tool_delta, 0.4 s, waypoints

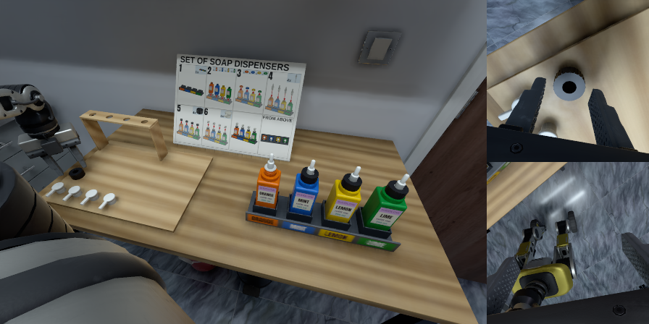R 331 26 5, 0 100 0, 80 0 -60, 110. L -499 422 446, 0 100 -1, 81 1 59, 47. Base. Head 37 42. Camera 470, 0 67 74, 100 0 0

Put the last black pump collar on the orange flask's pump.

R500500500 L501502524500500500500 B500500500 E499499
